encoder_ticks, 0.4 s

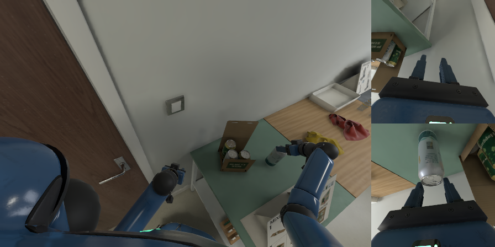R joints 25 29 72 28 -80 -53, 671 -380 202, 50 27 -82, -48 88 0, 51. L joints -25 -27 139 -14 -81 23, 371 140 226, 57 0 -82, 0 100 0, 36. Torso joints 816. Base. Camera 106 20 918, 62 19 -76, 29 -96 0
2334,2379,2869,2365,1136,1441,51,1765,1746,3635,1887,1131,2311,36,816,0,0,2048

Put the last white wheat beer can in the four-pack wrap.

2225,2334,3017,2266,1129,1681,41,1764,1745,3635,1886,1132,2312,36,816,0,0,2048
